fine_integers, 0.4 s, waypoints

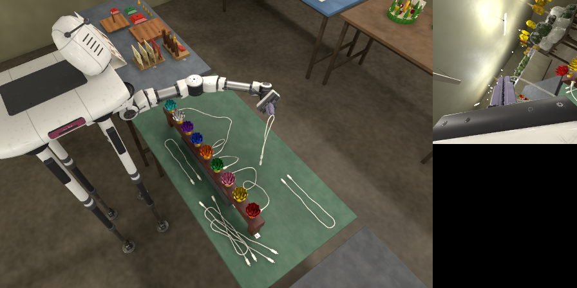R 738 -491 1236, -56 -77 31, -66 19 -73, 2. Base. Camera 53 -1069 2248, 32 47 -82, 81 -58 -2
73837,-49101,123553,513,-14164,15400,208,0,0,0

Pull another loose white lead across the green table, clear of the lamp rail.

74011,-49437,123271,639,-14109,15423,0,3,-6,0
